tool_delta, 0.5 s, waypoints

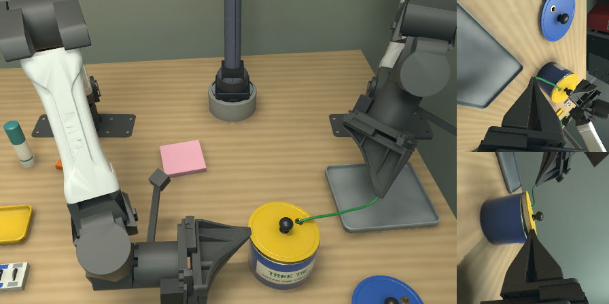R 20 506 341, 99 9 10, 9 -100 3, 0. L 228 498 410, -39 82 -42, -55 -58 -61, 1. Camera 1442, 0 71 70, 100 0 0

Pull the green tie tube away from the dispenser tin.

R500501502501500500499 L500500500500500500499
